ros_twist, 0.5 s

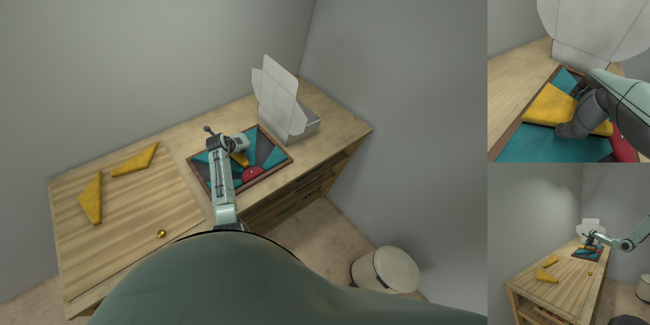R 737 -148 58, 33 10 -94, 31 -95 0, 46, tips 20 12 149, 19 101 150, 8 53 76, -13 51 68. Base. Camera 100 -19 857, 56 -15 -82, -27 -96 0

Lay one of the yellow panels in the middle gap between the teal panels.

twist: {linear: {x: 0.000, y: 0.000, z: 0.000}, angular: {x: 0.00, y: 0.00, z: 0.00}}
gripper: {position: 0.047}
thumb: {thumb_x: -0.001, thumb_y: -0.030, thumb_z: 0.002}
index: {index_x: -0.002, index_y: 0.028, index_z: 0.001}
middle: {middle_x: 0.000, middle_y: -0.002, middle_z: 0.000}
ring: {ring_x: 0.000, ring_y: -0.002, ring_z: 0.000}
cmd_vel: {linear: {x: 0.000, y: 0.000}, angular: {z: 0.000}}
